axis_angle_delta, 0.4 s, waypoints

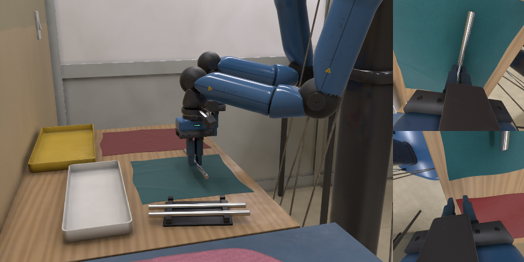R 299 -222 66, 0 0 -100, 100 -2 0, 22. L 400 -28 47, 0 0 -100, -100 -3 0, 11. Base. Camera 658 983 434, -24 -93 -28, -97 26 -1

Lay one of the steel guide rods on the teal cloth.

right position: 0.0 0.0 0.0
left position: -0.1 -0.6 -3.2; rotation: -0.15 -0.01 -0.99 2.6; gripper: 2.6
base: 0.0 0.0 0.0
